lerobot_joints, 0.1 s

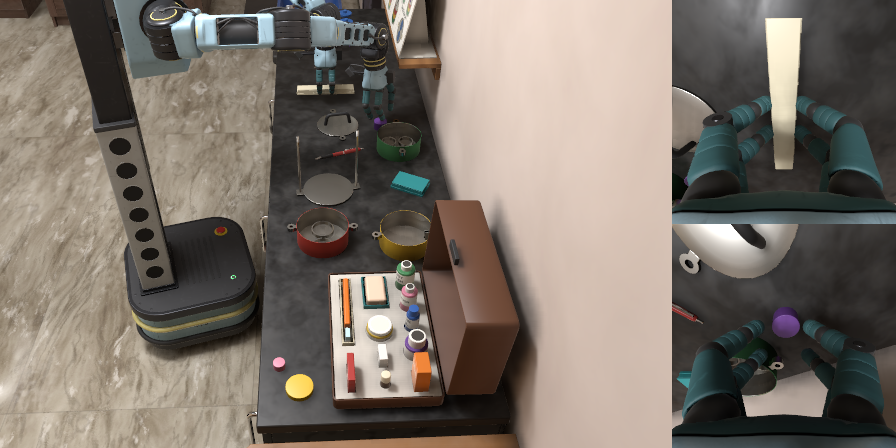R joints 96 24 -121 63 99 -66 -7, 611 -217 58, 11 -12 -99, 71 71 -1, 39, tips 19 -28 131, 19 28 131, -19 28 131, -19 -28 131. L joints 95 1 -120 66 -73 65 134, 512 -13 39, 0 0 -100, 28 96 0, 20, tips 19 18 130, 19 -18 131, -19 -18 130, -19 18 130. Torso joints 710. Base. Camera 28 -1625 1013, 23 70 -68, 95 -30 0
{"right_j1.pos": 96.1, "right_j2.pos": 23.7, "right_j3.pos": -121.4, "right_j4.pos": 62.9, "right_j5.pos": 98.7, "right_j6.pos": -66.0, "right_j7.pos": -7.2, "right_grip.pos": 35, "right_thumb_x.pos": 18.7, "right_thumb_y.pos": -27.7, "right_thumb_z.pos": 131.1, "right_index_x.pos": 18.6, "right_index_y.pos": 27.6, "right_index_z.pos": 130.8, "right_middle_x.pos": -18.6, "right_middle_y.pos": 28.0, "right_middle_z.pos": 131.3, "right_ring_x.pos": -18.6, "right_ring_y.pos": -27.6, "right_ring_z.pos": 131.2, "left_j1.pos": 94.8, "left_j2.pos": 1.1, "left_j3.pos": -120.0, "left_j4.pos": 66.5, "left_j5.pos": -72.7, "left_j6.pos": 64.7, "left_j7.pos": 134.2, "left_grip.pos": 18, "left_thumb_x.pos": 18.8, "left_thumb_y.pos": 17.7, "left_thumb_z.pos": 130.2, "left_index_x.pos": 18.6, "left_index_y.pos": -18.4, "left_index_z.pos": 130.7, "left_middle_x.pos": -18.6, "left_middle_y.pos": -18.0, "left_middle_z.pos": 130.2, "left_ring_x.pos": -18.6, "left_ring_y.pos": 18.3, "left_ring_z.pos": 130.3, "t1.pos": 710.1, "forward.pos": 0.0, "left.pos": 0.0, "turn_left.pos": 0.0}

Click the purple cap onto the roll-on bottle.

{"right_j1.pos": 95.4, "right_j2.pos": 23.6, "right_j3.pos": -121.4, "right_j4.pos": 62.5, "right_j5.pos": 98.3, "right_j6.pos": -65.2, "right_j7.pos": -7.1, "right_grip.pos": 35, "right_thumb_x.pos": 18.7, "right_thumb_y.pos": -27.5, "right_thumb_z.pos": 131.1, "right_index_x.pos": 18.6, "right_index_y.pos": 28.2, "right_index_z.pos": 131.0, "right_middle_x.pos": -18.6, "right_middle_y.pos": 28.0, "right_middle_z.pos": 131.3, "right_ring_x.pos": -18.6, "right_ring_y.pos": -27.4, "right_ring_z.pos": 131.2, "left_j1.pos": 98.6, "left_j2.pos": 4.4, "left_j3.pos": -118.4, "left_j4.pos": 74.1, "left_j5.pos": -73.2, "left_j6.pos": 66.1, "left_j7.pos": 127.3, "left_grip.pos": 4, "left_thumb_x.pos": 18.9, "left_thumb_y.pos": 8.2, "left_thumb_z.pos": 126.6, "left_index_x.pos": 18.6, "left_index_y.pos": -3.4, "left_index_z.pos": 125.1, "left_middle_x.pos": -18.6, "left_middle_y.pos": -4.0, "left_middle_z.pos": 124.8, "left_ring_x.pos": -18.6, "left_ring_y.pos": 3.5, "left_ring_z.pos": 124.9, "t1.pos": 710.1, "forward.pos": 0.0, "left.pos": -0.1, "turn_left.pos": 0.0}
